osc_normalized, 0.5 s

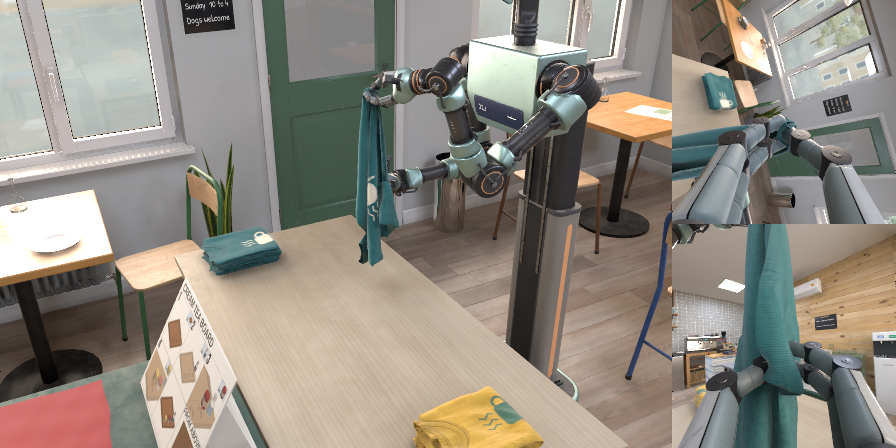R 508 -67 347, 70 62 34, 67 -75 0, 0, tips 0 -5 140, 12 9 143, -12 8 143. L 544 0 634, 36 -89 -29, -30 -40 87, 0, tips 0 5 146, 12 -6 148, -12 -2 146. Base. Camera 1297 1444 1035, -36 -83 -43, -91 42 -4

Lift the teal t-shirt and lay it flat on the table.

[-0.021, 0.022, -0.002, 0.000, 0.000, 0.000, 1.00, 0.000, 0.014, -0.003, 0.000, -0.016, -0.004, 0.000, -0.015, -0.003, 0.000, 0.000, 0.000, 0.000, 0.000, 0.000, 1.00, 0.000, 0.000, 0.000, 0.000, 0.000, 0.000, 0.000, 0.000, 0.000, 0.000, 0.000, 0.000]
